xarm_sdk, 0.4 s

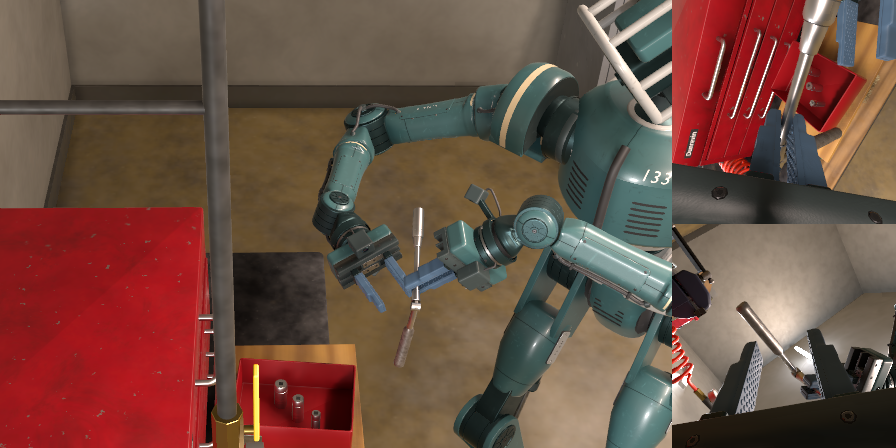R 495 -158 208, 36 93 -5, -89 36 29, 40. L 542 -86 313, 45 -61 -66, -58 37 -73, 7. Camera 1530 587 1426, -58 -49 -65, -67 74 4
right.set_servo_cartesian([495.4, -158.4, 207.9, 99.2, 72.8, 167.6])
right.set_gripper_position(308)
left.set_servo_cartesian([542.3, -86.2, 313.1, -132.0, -10.7, -134.2])
left.set_gripper_position(57)

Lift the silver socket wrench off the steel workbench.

right.set_servo_cartesian([456.6, -176.5, 243.4, 100.9, 50.5, 170.5])
left.set_servo_cartesian([537.3, -98.9, 309.8, -126.5, 5.0, -154.0])
left.set_gripper_position(0)
